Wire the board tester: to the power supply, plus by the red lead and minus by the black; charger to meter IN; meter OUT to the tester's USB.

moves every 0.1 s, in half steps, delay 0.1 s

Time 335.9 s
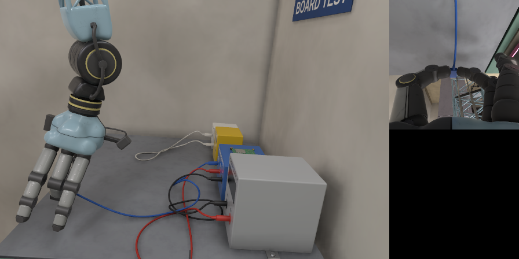C517 R441579386478597491504492400011t500481657i530596676m500515660r470600674e431400373

R501500498500500500500
hold
hold
R503496503497494501500
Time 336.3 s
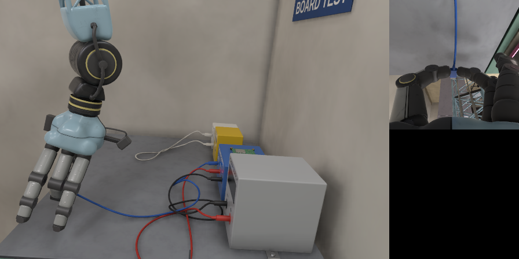C517 R441579386478597491504492400011t500481657i530596676m500515660r470600675e431401373

R504490506497488501500
R505486509497484501500
R505484509497482503500
R505482509495480502500
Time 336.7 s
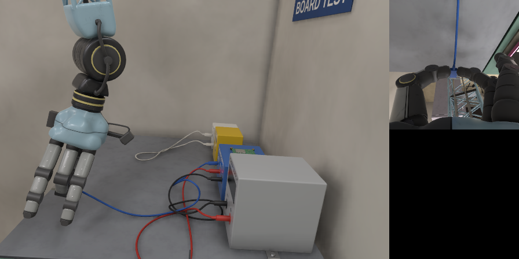C517 R442577387478596486515490402011t500481657i530596676m500515660r470600675e429399376

R507482509495480502500e493492512
R507482509495478502500
R509484510496478505500
R508482512496476505500
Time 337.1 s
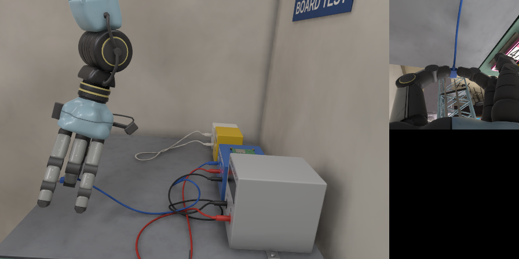C517 R444573389478595480531487406011t500481657i530596676m500515660r470600675e427398379

R508480512495474502500
R508480512495472502500
R509482514495472502500
R513482516495472502500
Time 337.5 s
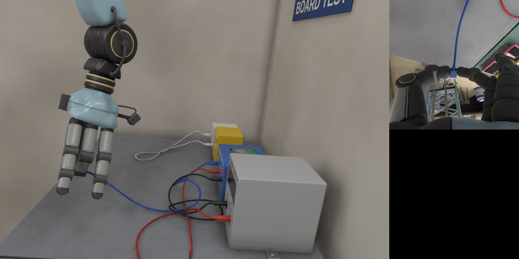C517 R446569391481594472550485415011t500481657i530596676m500515660r470600675e425396384

R514482514495470502500
R513482516495468502500
R512484518496468500500e489494517
R513486520496468500500
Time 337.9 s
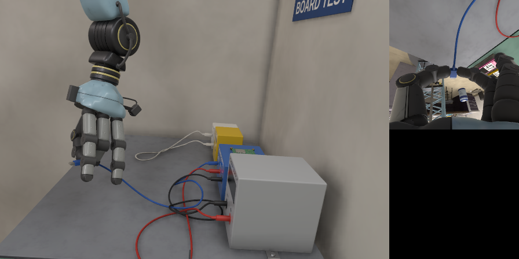C517 R449565395487593465569483430011t500481657i530596676m500515660r470600675e422394388

R514486519496468500500
R515486521498466499500
R517488522498464499500
R517488522498464499500
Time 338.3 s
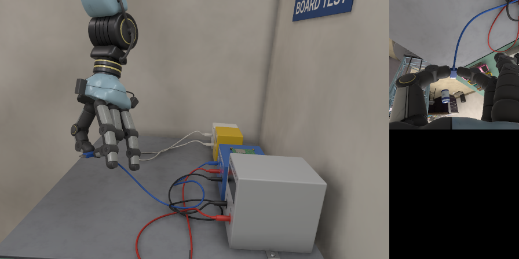C517 R453562399497592461585482450011t500481657i530596676m500515660r470600675e420393392

R518490524498464499500
R518492524498464499500e489494513
R520492525499462497500e490496509
R522492526501462498500e489494511
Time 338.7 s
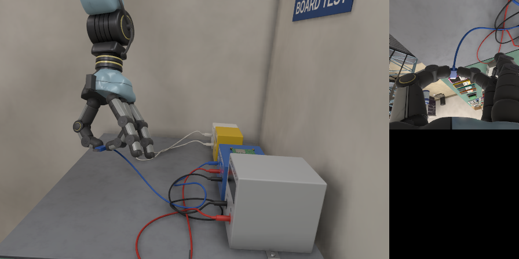C517 R458560404508592461595481475011t500481657i530596676m500515660r470600675e417392395

R519494527500464500500e489494513
R521496528500464500500e492496510
R523496529501462498500e493496508
R522496530503462499500
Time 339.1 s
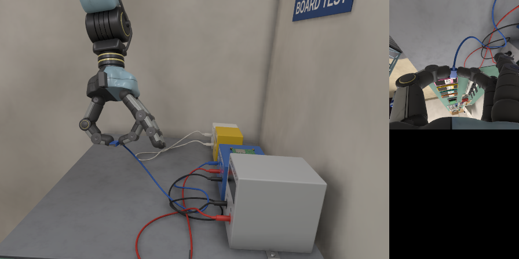C517 R463559410519592465598481503011t500481657i530596676m500515660r470600675e416391397

R522498532502462501500
R523498533502462501500
R525498534502464501500
R525498534502464501500
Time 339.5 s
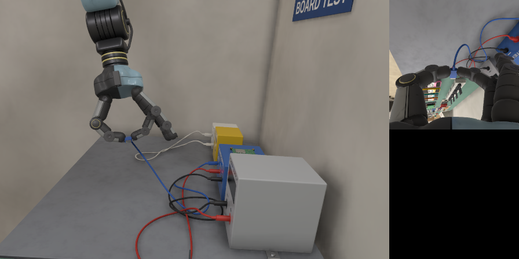C517 R468559418527592472594482530011t500481657i530596676m500515660r470600675e415391398

R525500536502462501500
R524500537501462503500
R523500539503464503500e514508486
R525502540503464503500e517510483
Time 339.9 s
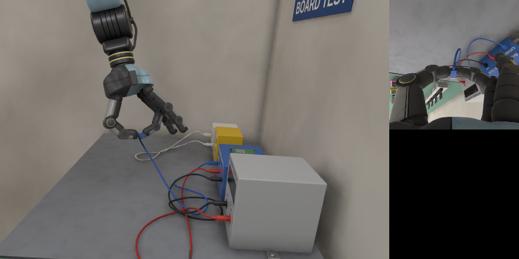C517 R474559426531593482582483555011t500481657i530596676m500515660r470600675e417392396

R527502541503466503500e517512485
R526504543501466503500e519514486
R526504543501466503500
R526508543500466504500
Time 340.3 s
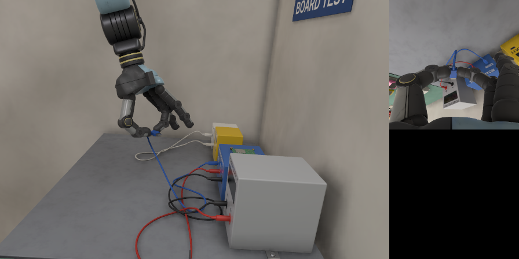C517 R480560435532594491565485574011t500481657i530596676m500515660r470600675e421395393

R528508543500468504500
R529512546500468504500
R526512543500470504500
R518508526501482503500
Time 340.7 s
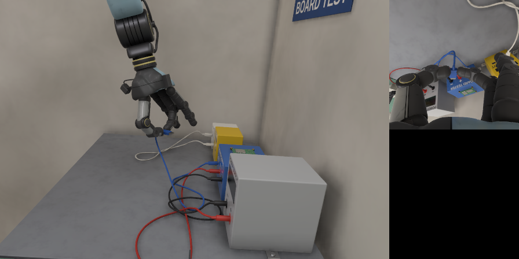C517 R486562445530595498546488588011t500481657i530596676m500515660r470600675e428402389

hold
hold
hold
R513508516500492500500
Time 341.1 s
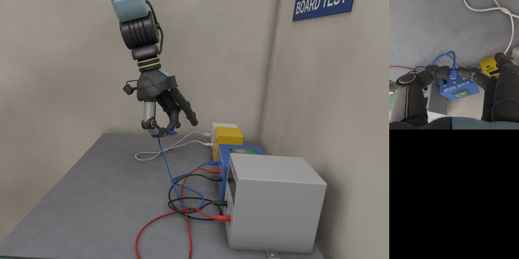C517 R487562446530595499544487589011t500481657i530596676m500515660r470600675e428403389

R525516536499484502500
R536526551496476505500e539562490
R544530558496472505500
R550534559498470506500
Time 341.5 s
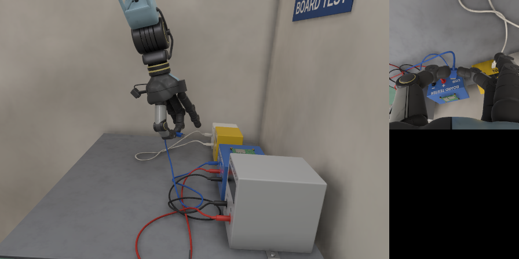C517 R495567456527596501529491595011t500481657i530596676m500515660r470600675e435415388

R552538559498468506500
R551542555497470503500
R551544550497472501500
R543538543497476501500e521586513
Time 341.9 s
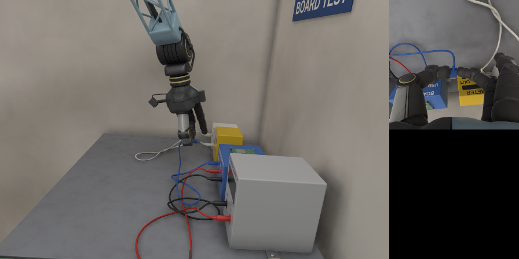C517 R506576468522597504507494600011t500481657i530596676m500515660r470600675e442435389

R535530531497482501500
R520518514500490500500
R504504506501496498500
hold
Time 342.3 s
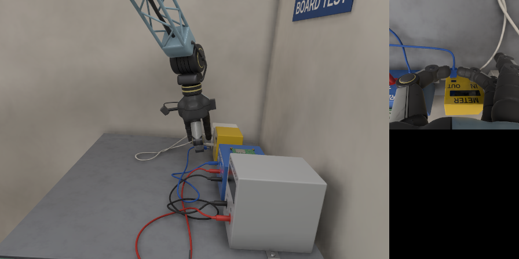C517 R511581471521598504498496600011t500481657i530596676m500515660r470600675e444445390

R500498500
hold
hold
R506502500
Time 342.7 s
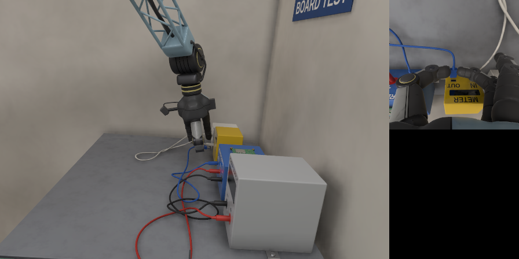C517 R511581471521598505498496600011t500481657i530596676m500515660r470600675e444445390

R512504503501500498500
R514504503
R512504503
R508502501501502498500
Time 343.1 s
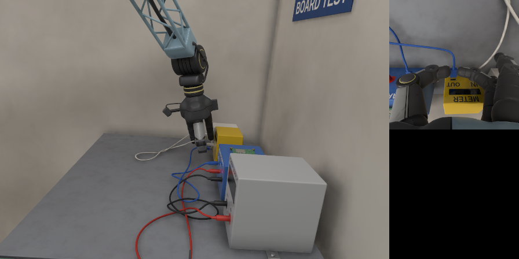C517 R514581472522597505498495600011t500481657i530596676m500515660r470600675e444447391

R506504500
hold
hold
hold
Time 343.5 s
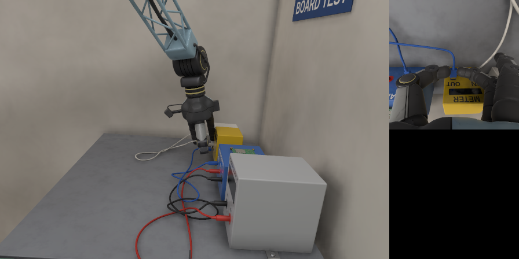C517 R515582472523597505499495600011t500481657i530596676m500515660r470600675e444447392

hold
R503500499
R504500500
R504500500
R504500501
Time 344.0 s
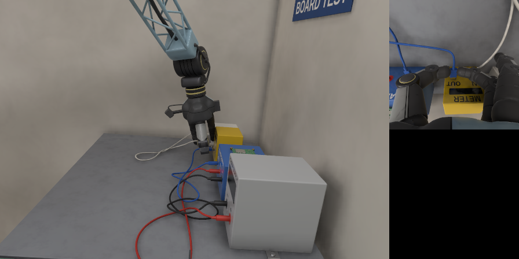C517 R515582472523597505499495600011t500481657i530596676m500515660r470600675e444448391

R504500500
R504500500
R506500500
R500500500
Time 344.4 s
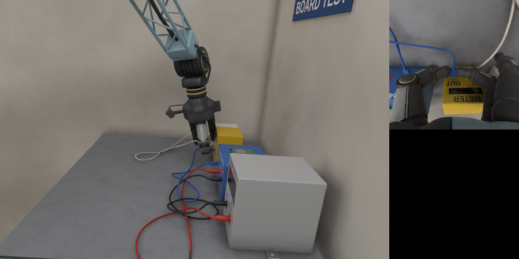C517 R516582472523597505498495600011t500481657i530596676m500515660r470600674e444448392

hold
hold
hold
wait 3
R501500498501500496500
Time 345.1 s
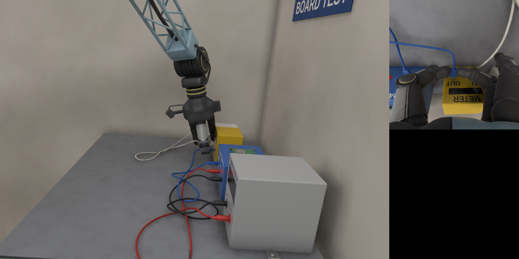C517 R516582472523597505499495600011t500481657i530596676m500515660r470600674e444448392

R501500498503500493500
R498502499503500493500
R498502499503500493500
R500502500503502493500
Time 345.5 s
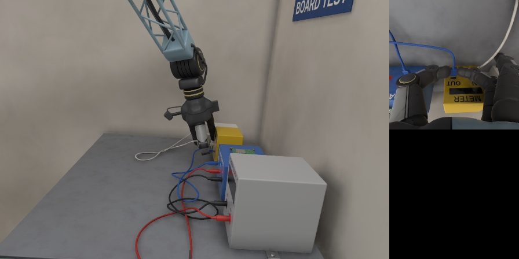C517 R516583472528596507498494600011t500481657i530596676m500515660r470600674e443445393

R502500501500502494500
R502500501500500496500
R503502499
R503502499501500498500
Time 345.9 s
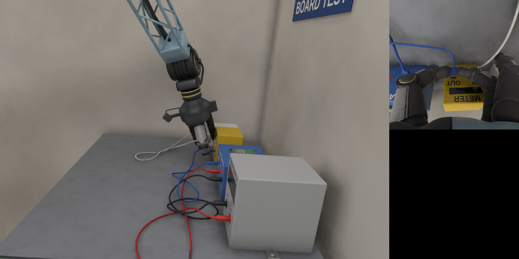C517 R516583472532595507498493600011t500481657i530596676m500515660r470600674e443443394

R504500500501500498500
R500500500500500500500
hold
hold
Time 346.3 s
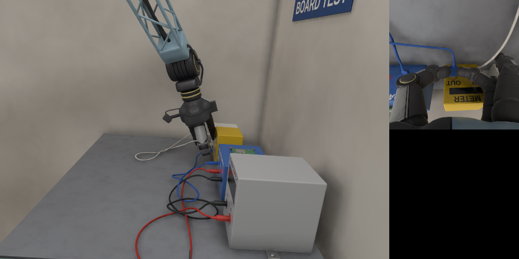C517 R516583472532594507498493600010t500482657i530596676m500514660r470600674e442443395

hold
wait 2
R496500500
R489498500
R486490499i500499500m500494498r500498501
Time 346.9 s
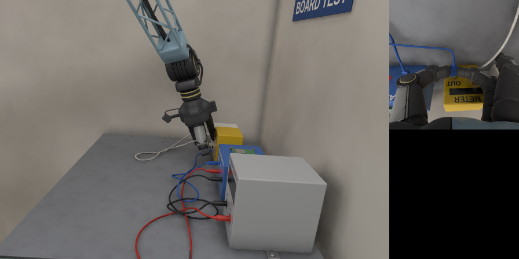C517 R515583472532594507498493600010t500482657i530596676m500514660r470600675e442442395

R486480497501500503500
R485474494500498504500
R487470495500494504500
R489466496500486504500
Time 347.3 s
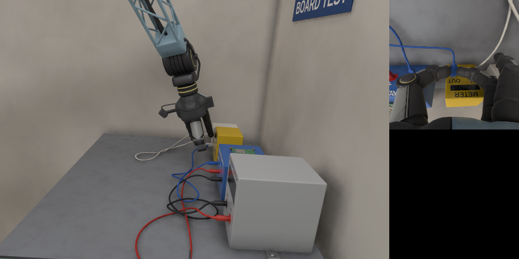C517 R512578471530595508496493600009t500482657i530594676m500514661r470598675e442437392

R493464495500480506500
R499464491501474509500t500505498m500493496
R505466493501468509500
R509466493501466509500m500492496
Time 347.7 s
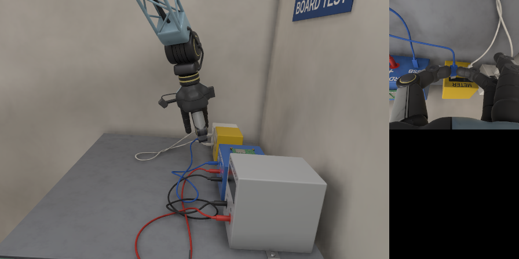C517 R511570470523596513478492597009t500482657i530594676m500514661r470598675e444435382

R509470493501466509500
R514474493501468509500
R516480493499470508500e515534463
R519486495500472506500
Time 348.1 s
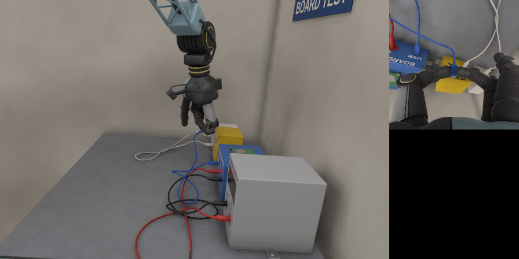C517 R514564469513597518455490589009t500482658i530594676m500514661r470598675e447440372

R521492496500474506500
R524496494498476506500
R525500497499476504500
R524502499499476504500
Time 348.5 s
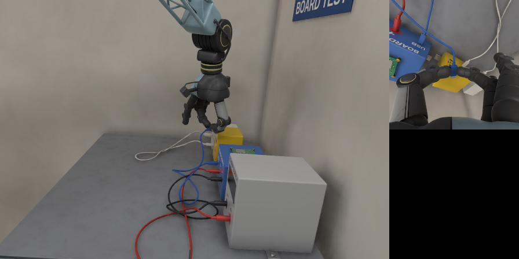C517 R519563468505598519439488578009t500482658i530594676m500514661r470598675e449448371

R527504498499480502500
R524504499499482502500
R518504498499486502500
R511502500498492499500
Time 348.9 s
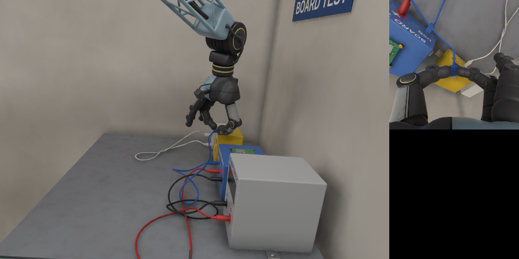C517 R523564467501598519429487569009t500482658i530594676m500514661r470598675e450456373

hold
hold
hold
R500502500
R499506502
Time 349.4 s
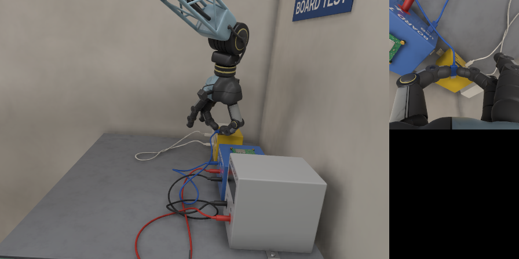C517 R524564467501598518428488568009t500482658i530594676m500514661r470598675e450456374

R499510502
R499508502
R500506500
R500506500
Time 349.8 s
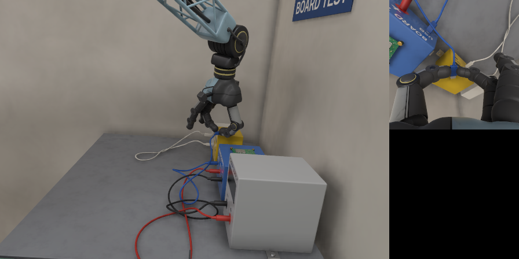C517 R524565467501598518428488569009t500482658i530594676m500514661r470598675e450457375

hold
R502508501
hold
hold
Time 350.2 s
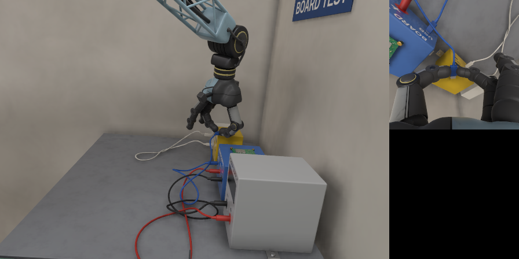C517 R524566467501598518428488568009t500482658i530594676m500514660r470598675e450457375

R500506500
hold
Rt500504498m500494498
R500508500t500501499m500498499
Rt500499500m500501500
R500510500
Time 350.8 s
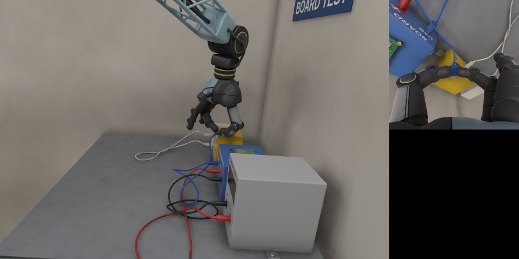C517 R524566467501598518428488569010t500482657i530594676m500515659r470598675e450457375

R500512500t500499500m500501501
R500510500t500498500m500501501
R500510500
R499510497t500498501
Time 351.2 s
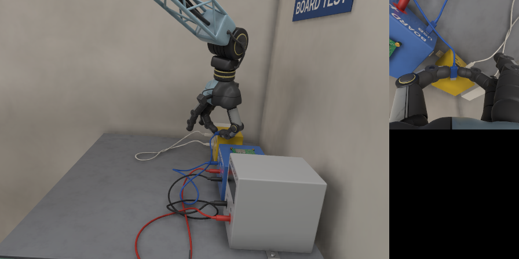C517 R524567467501598518428488569013t500481656i530594676m500517660r470598675e450458375

R499510497
Rt500497503
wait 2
Rt500496504
R499506497
Rt500495505
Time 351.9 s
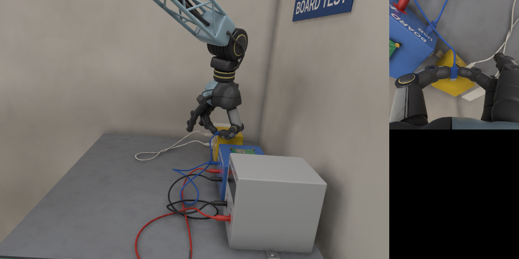C517 R524567467501598518428488568013t500481656i530594676m500517660r470598675e450458375

R501506496
R501508496t500495505m500498499
R501510498t500495505
hold
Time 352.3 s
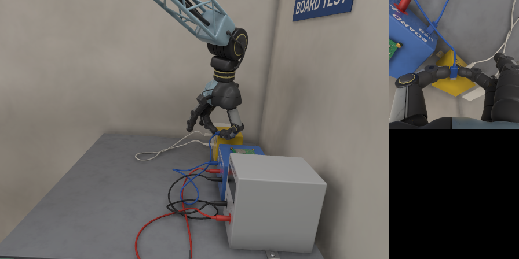C517 R524568467501598518428488568016t500478659i530594676m500517660r470598675e450459375

Rt500501499m500499500
Rt500503497
Rt500504497
hold
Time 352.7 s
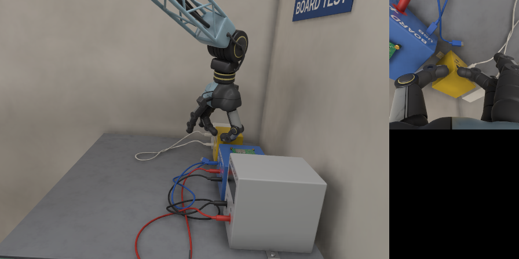C517 R524569467501598518428488569015t500478659i530594676m500516660r470598675e450459375

hold
hold
R498494499
R496488499
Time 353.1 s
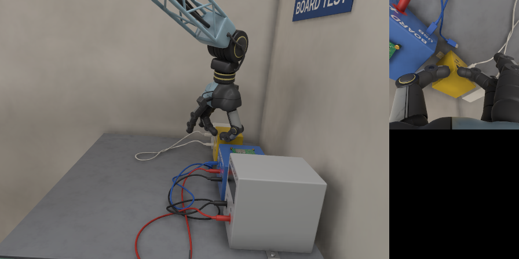C517 R524568467501598518428488569013t500480658i530594676m500516660r470598675e450458375

R495478496i500510495m500501500r500509495e503490488
R492468493500498500500i500517491r500515491
R484458485494486498500i500520488r500516490
R478450480491474494500i500516489m500501500r500514490
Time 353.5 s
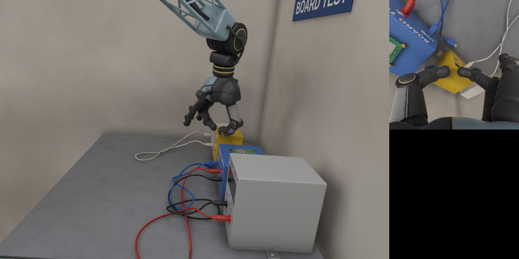C517 R522562465501599517425490566013t500480658i530609669m500517660r470611668e450453371

R479456483490470494500i500514490r500512491
R486470486489474496500i500510492r500509492
R493486495494484498500r500506495
R498494499
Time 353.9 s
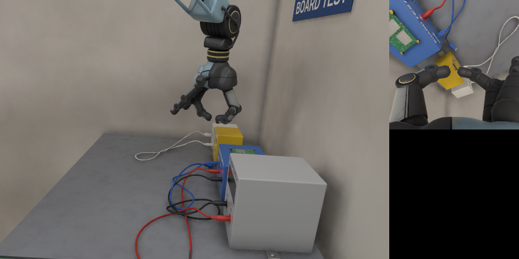C517 R519555462503599511414497551014t500480658i530623658m500517660r470623658e449445370

hold
Ri500501499
hold
hold
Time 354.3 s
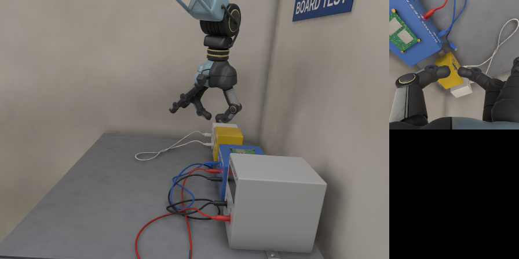C517 R519554462502599511414496551014t500480658i530625657m500517660r470624657e449445370

Rt500497503m500503503
Rt500483515m500518514
Rt500459522m500545521
Rt500441516m500559515
Rt500446506m500553504
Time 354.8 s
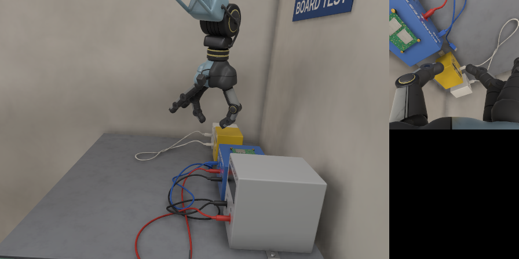C517 R519554462502599511414496551089t500446679i530625657m500558681r470624657e449445370

Rm500532496
Rt500480495
hold
Rm500502500
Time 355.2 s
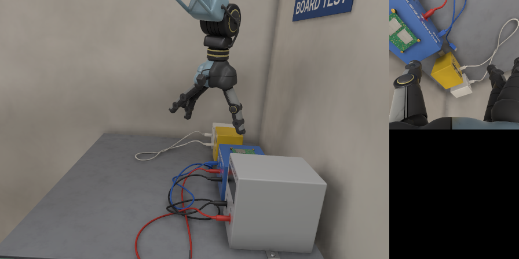C517 R519554462502599511414496551152t500410677i530625657m500590678r470624657e449445370

R500500500500496500500t500501499m500496500
R500500500497492501500t500506499m500492500
R500500500497488501500t500509500m500489500
R500500500500486500500t500510500m500490500
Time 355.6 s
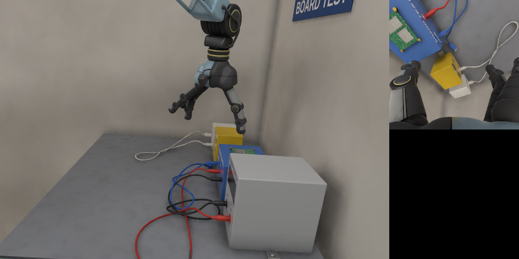C517 R519555462501599510411496546144t500414676i530625657m500582678r470624657e449446370

R501500498500484500500t500510500m500490500
R501500498498482499500t500508500m500490500
R500502500497482501500t500507500m500489500
R498502499497480501500t500506500m500489500
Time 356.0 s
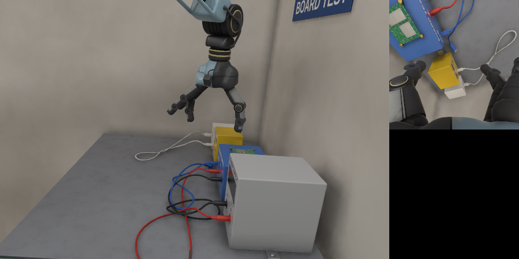C517 R519555462500600510406496534121t500425677i530625657m500569678r470624657e449448371

R501504498498480499500t500507499m500489500
R501506498498480499500t500507499m500489500e503516499
R501510498497480501500t500508499m500488500
R501512496499480502500t500508500m500488500
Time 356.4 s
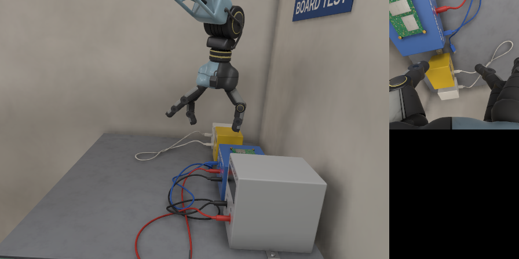C517 R519556461498600508402496519100t500433676i530625657m500556678r470624657e449451371

R501514498500482500500t500509500m500488500
R501518498498484499500t500509500m500489500
R500524500498484499500t500510500m500489500
R502528501500486500500t500510500m500488500
